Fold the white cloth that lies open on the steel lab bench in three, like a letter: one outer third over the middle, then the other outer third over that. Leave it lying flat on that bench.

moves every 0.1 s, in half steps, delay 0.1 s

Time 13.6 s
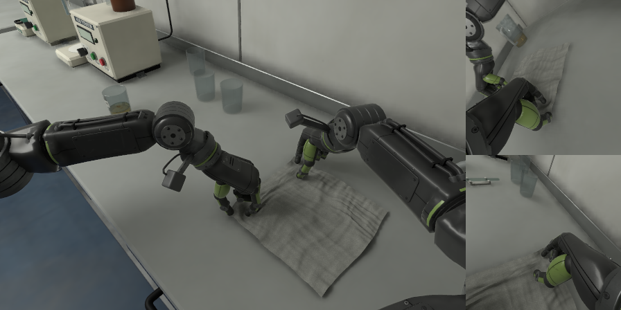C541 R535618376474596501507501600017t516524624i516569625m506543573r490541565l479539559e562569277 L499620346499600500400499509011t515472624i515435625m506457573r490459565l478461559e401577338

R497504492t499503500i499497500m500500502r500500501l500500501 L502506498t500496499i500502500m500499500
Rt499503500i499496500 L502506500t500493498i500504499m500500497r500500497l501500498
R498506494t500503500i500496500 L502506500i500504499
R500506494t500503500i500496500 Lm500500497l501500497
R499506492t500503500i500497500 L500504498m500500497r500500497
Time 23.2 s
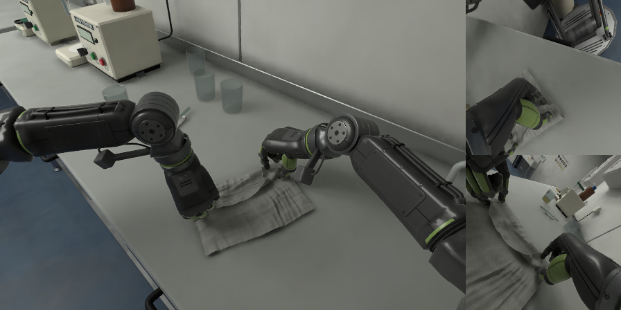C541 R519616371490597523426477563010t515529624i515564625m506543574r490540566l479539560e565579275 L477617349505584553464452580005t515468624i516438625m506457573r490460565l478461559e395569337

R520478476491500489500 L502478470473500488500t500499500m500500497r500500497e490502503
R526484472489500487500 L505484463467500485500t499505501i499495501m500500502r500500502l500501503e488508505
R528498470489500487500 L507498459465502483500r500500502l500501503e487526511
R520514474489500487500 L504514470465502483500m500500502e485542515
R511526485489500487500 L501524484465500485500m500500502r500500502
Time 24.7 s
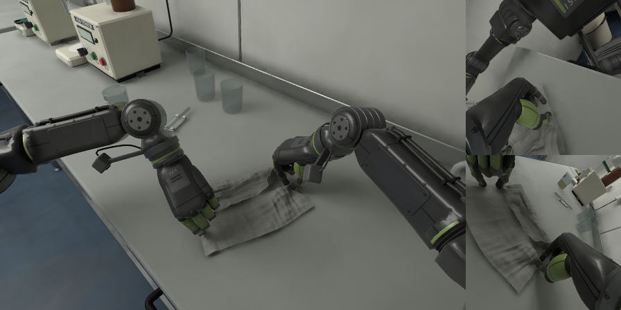C541 R527619363508599509423500564000t516538622i516556623m506543571r490540563l480539557e565577274 L479620339525596511459500591009t515471624i515437625m507457575r490460566l479461559e388582341

Ri500503501m500500497l500500498 Lt501500500
Rt500497501m500500497r499501498l500501498
Rt500498501m500500499l499501499
Ri499501501r500501501l500501500 Li499497501
R500496498t500498501i499502501m500500502r500500502l500500502 L498498498
R498488498 L498490498e506484498
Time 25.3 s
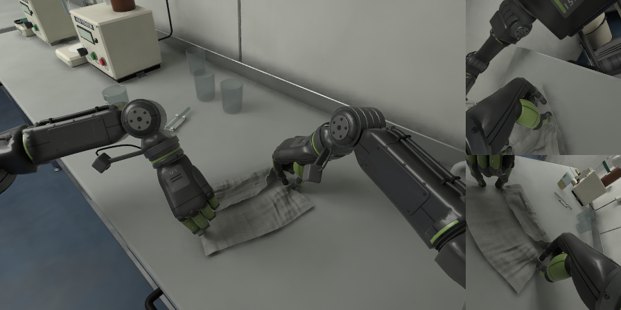C541 R527618363508599509423500564000t515536624i516559625m506544568r490541561l479540555e565577274 L479619338525596511459500591009t515471624i515436626m507457575r490460566l479461559e389582341

R494472500i500501500m500500503r500500502l500499502 L500478498500498500500e504476496
R488450505r500500502 L498468498498492500500i500501499e502476496
R479442510t500503499i500496499 L496462496496484500500t499508500i500493499e494478496
R467446515t500499500i500499500m500500503r500499503l501500503 L498462496492474501500i500493499e486476495
R458458521t500504499i500498499l501500502 L498466496490466499500t500507500
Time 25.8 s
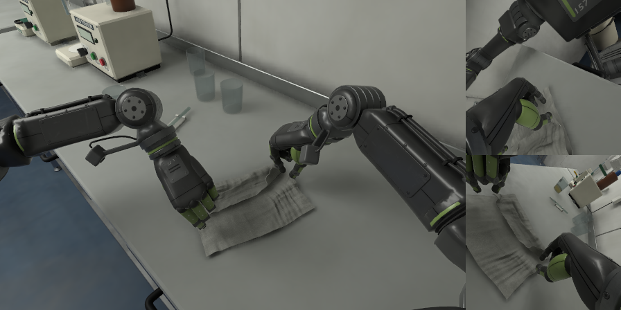C541 R525609365508599509423500564000t515536624i516558624m506543571r490541564l478539557e563572276 L479613338523597510452502588014t515474624i515432625m507457575r490460566l479461559e388578341

R450476526t500508498i501494498m500500499r500500499l501500500 L500474498490464499500
R450496528t501513496i502490496m500500497r500500497l500500497 L500480498490464499500
R456522524t501512496i502490497l501500497 L500488496488462499500
R465536517t500493502i499506502m500500502r500500502l500500502 L500492494488462499500
R479540508t499492502m500500502r500500502l500500502 L502494494490464501500e479476492
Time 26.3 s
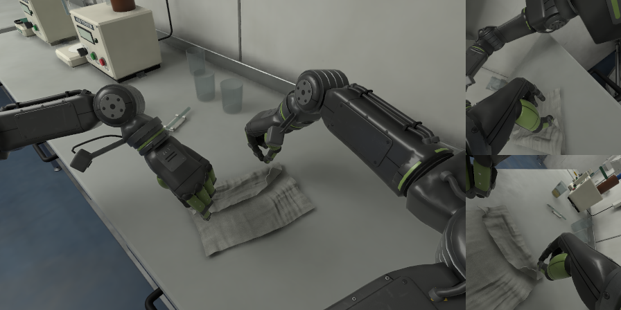C541 R513608372508599509423500564000t516543622i517553623m506543570r490540563l479539556e557564285 L480608338521598508425511565021t515479624i515428625m507457575r490460566l479461559e381573340

R496530500m500500502 L502498496490464501500
R511516491i499502501m500500502r500500501l500500501 L502498494490464499500
R519504484 L502498494490462499500
R523500480 L502498494490462499500e485462485
R525502480 L501498492490464499500
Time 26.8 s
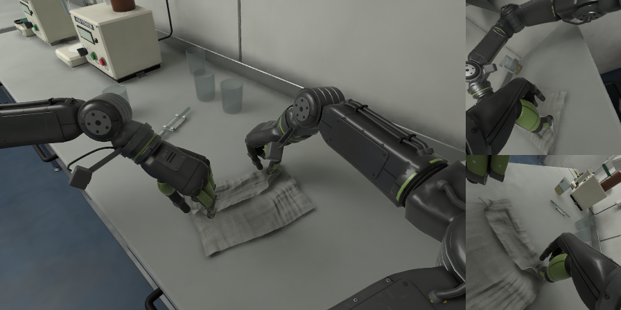C541 R515614370507599509423500564001t515535624i516559625m506543574r490540566l479539559e559567283 L481608337518598504407516532021t515479624i515428625m507457575r490460566l479461559e375564337

R527506482 L502498494488464499500
R523512484 L502500494488462499500e500450472
R517514487 L501498492490462499500
R509514489 L503498490490464501500
R504508496 L503498490488464501500
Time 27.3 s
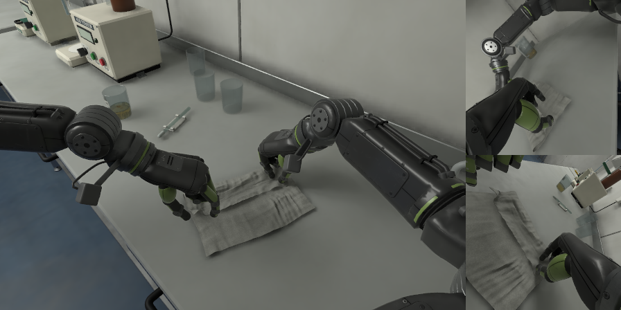C541 R521617367507599509423500564001t515535624i516559625m506543574r490540566l479539559e562572279 L482607335518598501402518497021t515479624i515428625m507457575r490460566l479461559e375551329

R500506498 L503500492488462499500
L503500492490462499500e533428439
L505500490490464501500e543428430
L505498488490464501500
R498496498 L505500490488462501500
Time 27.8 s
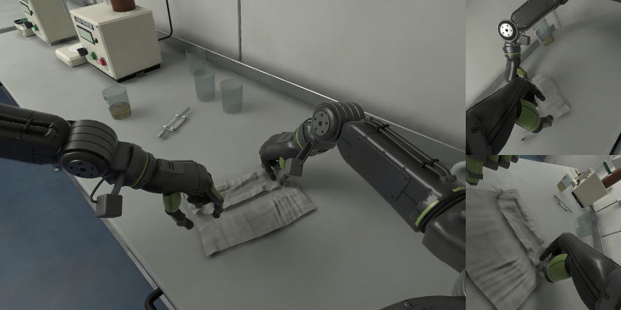C541 R521618367507599509423500564001t515535624i516559625m506543574r490540566l479539559e562572279 L483607333518598497408516463021t515479624i515428625m507457575r490460566l479461559e383533313

R498488498t501499500 L503500492488462499500e549458432
R502472494498500500500t501499501 L503502492490462499500e545468438
R507452483494496502500 L503504492490462501500e546474442
R514444471490490505500t500489500i499511500 L503506492490462501500e546482446
R521452460483482509500t500487500i500513500 L502508494490464499500e540488453
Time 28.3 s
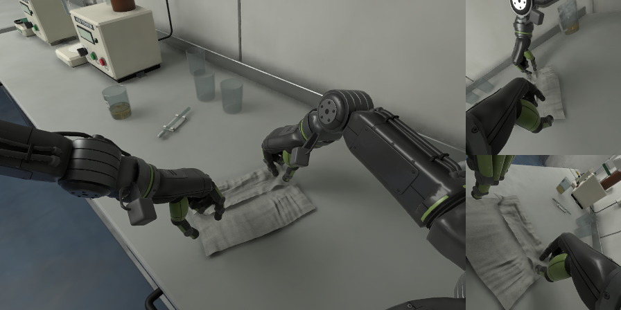C541 R523610363505600505421501561005t515532625i515561625m506543574r490540566l479539559e562571278 L485608331520598494427511433021t515479624i515428625m507457575r490460566l479461559e395525296

R527468454477478512500i500512500 L500510494490462499500e537494461
R527486454475476514500 L500508498488462499500e530496474
R523502460475476514500 L500508498488462501500e523500486
R516514471475476514500 L498506500490464501500e518504497
R509518483477478512500 L498504500492468499500e510506505
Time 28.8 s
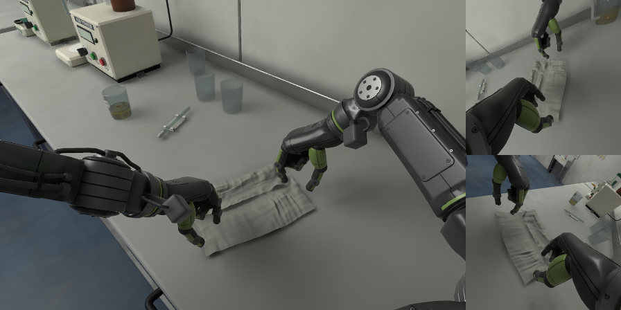C541 R529608351494599484410501543022t515521625i516573625m506543574r490540566l479539559e562572279 L486611330523597491454503411021t515479624i515428625m507457575r490460566l479461559e401524290

R504514494485484507500 L498502500494478498500
R500508498492492503500 L498502500496488500500
R498504498496498500500 L496500498498494500500
R498500498 L498498498
hold
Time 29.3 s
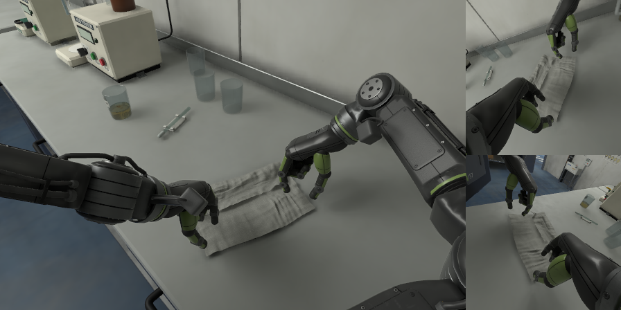C541 R529610350492597476407501536022t515521625i516573625m506543574r490540566l479539559e561571283 L486612330525596491465500407021t515479624i515428625m507457575r490460566l479461559e402524290

hold
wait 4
R498510500 L502510500e507506511
R500524498 L504522500e515510515
R500536498 L504534500e521514514
R500538498 L502536498500500502500e521516516
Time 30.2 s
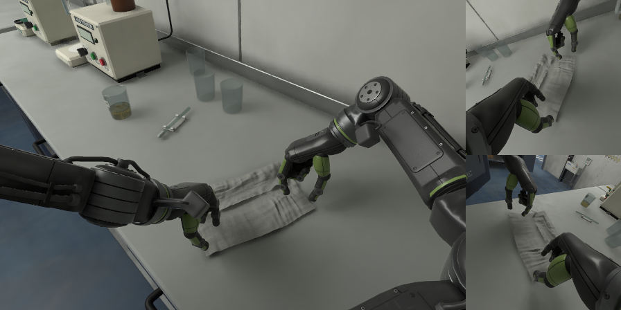C541 R529612350492597476407501536022t515521625i516573625m506543574r490540566l479539559e561572283 L486614330525596490464500407021t515479624i515428625m507457575r490460566l479461559e404525292

R500528500 L500528498e515514517
R498516500 L500516498
L498512498498502500500
Ri499500500 L498512498
R500508500498500502500t500502499 Li500500501
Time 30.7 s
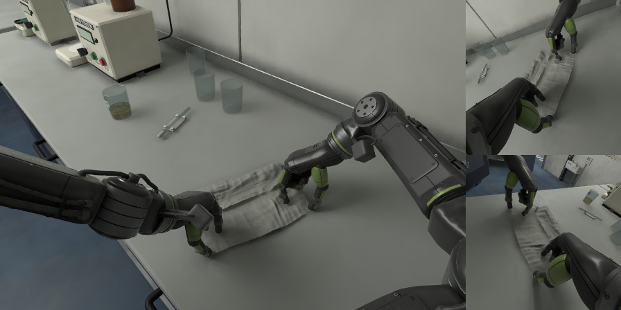C541 R529618350492597476407501536023t515520625i516572625m506543574r490540566l479539559e562574283 L487619330525596490464500407021t516479624i515428625m507457575r490460566l479461559e406528295

Ri499501500
Lt499500501
Rt500504500i500498500 Lt499500500
R498506500i500497500m500500499 L498510500t500495499i501505499m500500499r500500499e503506510
R496506502t500505500i501495500m500500497r500500497l500500498 L500508502t500493499i501507499m500500497r500500497l500500497e497508518
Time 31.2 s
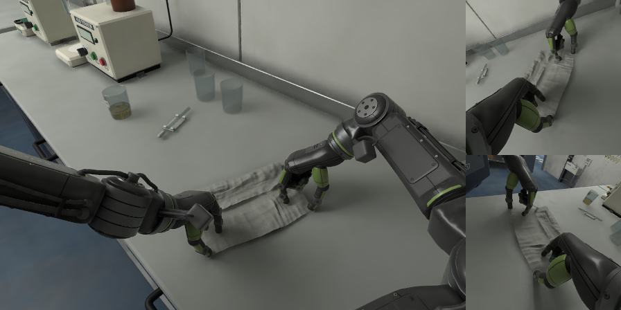C541 R529618350491597476407500536022t515521624i515572625m506543574r490540566l479539559e562574283 L487619330525596491464500407021t516479625i515428626m507457575r490460566l479461559e406527295

R496506502t500505499i500495499 L500506502t500494499l501500497e498510520
R496506502t500506499m500500497l501500497 Lm500500497r500500497e498508520
R494506500t499506499i500496499m500500497r500500497l501501497 L498506502t500497500i500502500m500500497r500500497l501499498e498508520
Rm500500497 L498506502i500502500m500500497l500499498e498510520
R496504500m500500497l500501498 L498504502i500502500m500500497r500499498e498512520
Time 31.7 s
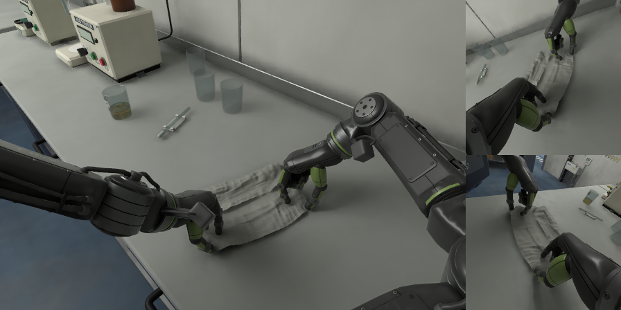C541 R529619350491597476407500536015t516525624i516566624m506543570r490540562l479540556e562574283 L487619330524596490464500407011t516472623i516435624m507457570r490460562l479460556e404529301

R494504502m500500497r500501498l500501498 L500504504t499497500i499503500m500500497r500499498l500499498e497512518
Rm500501498 Lm500499498e499510518
R494504502t499504500i500499500 L498504504t499497500i500502500r499499499e499510518
R494504502r499501499 L498506504t499497500i500502500m500499499e497512518
R494504500 Lt499497500i500502500e497512518
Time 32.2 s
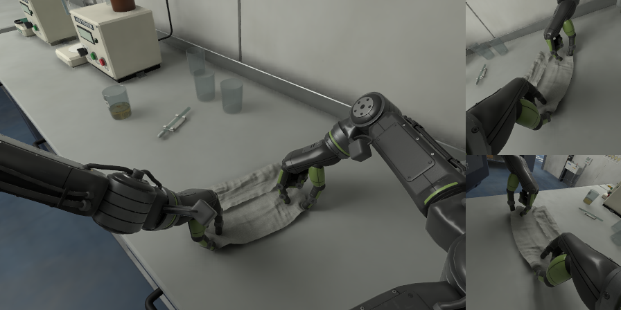C541 R528619351491597475407501536013t516526624i516564624m506544566r491541559l479541554e561574284 L488619331524596490464499407007t516469624i516439624m507456567r490459559l479459553e402532305

R494506500500500500500i500499500 L498506504i500502500e499512518
R494506502t499504499i500498500 Lt499496499e501512518
Li500502500
Lt499496499
Rt499503500 L498504502
